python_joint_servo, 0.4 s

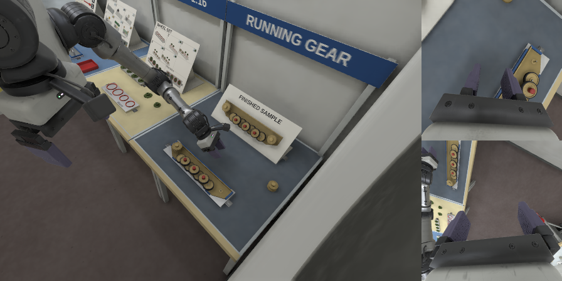R joints 109 11 -84 86 -72 97 46, 496 37 537, 2 6 -100, 51 -86 -4, 94. L joints -5 37 -4 107 11 -64 -137, 467 452 95, 59 27 -76, 42 -91 1, 42. Torso joints 462. Base. Camera 804 22 799, -44 48 -76, 70 71 5
right.servo_j([1.897, 0.197, -1.473, 1.498, -1.261, 1.685, 0.811])
right.gripper.move(0.094)
left.servo_j([-0.096, 0.651, -0.061, 1.862, 0.190, -1.117, -2.395])
left.gripper.move(0.042)
torso.move(0.462)
base.move(0.000, 0.000, 0.000)

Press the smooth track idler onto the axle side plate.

right.servo_j([1.898, 0.197, -1.472, 1.497, -1.260, 1.686, 0.810])
left.servo_j([0.203, 0.644, -0.130, 1.531, 0.260, -1.070, -2.500])
left.gripper.move(0.046)
